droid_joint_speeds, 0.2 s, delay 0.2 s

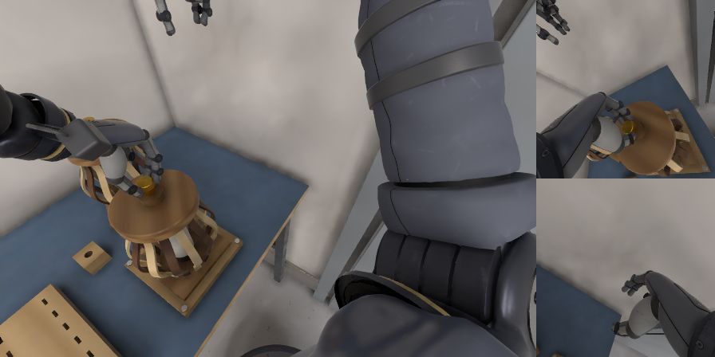R joints 138 18 -124 64 -81 107 -82, 596 -237 453, 0 0 -100, 33 -94 0, 58, tips 15 10 125, 24 83 126, 6 84 126, -10 40 66, -22 39 59. L joints 115 26 -96 112 92 -56 35, 442 -47 283, 0 1 -100, -56 83 1, 19, tips 15 -29 124, 25 -63 126, 6 -63 125, -10 -42 56, -22 -42 51. Torso joints 659. Base. Camera 113 -49 570, 53 -42 -73, -62 -79 0

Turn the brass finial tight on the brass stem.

[0.01, 0.00, 0.00, -0.01, 0.00, 0.01, -0.02, 0.39, 0.000, 0.000, 0.000, 0.000, 0.000, 0.000, 0.000, 0.000, 0.000, 0.000, 0.000, 0.000, 0.000, 0.000, 0.000, -0.76, -0.36, 0.82, -0.82, 0.81, -1.00, -2.44, 0.95, 0.000, 0.000, 0.000, 0.000, 0.000, 0.000, 0.000, 0.000, 0.000, 0.000, 0.000, 0.000, 0.000, 0.000, 0.000, -0.008, 0.000, 0.000, 0.00]
